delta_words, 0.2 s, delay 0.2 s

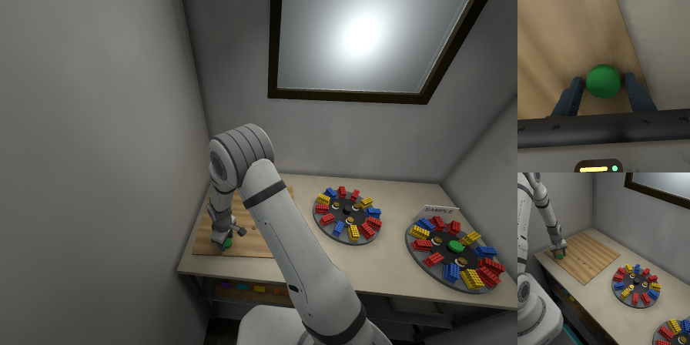R -134 780 426, 0 100 0, -39 0 -92, 54. Base. Camera 807, 0 67 74, 100 0 0

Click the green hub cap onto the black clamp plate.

R down 2 close 19
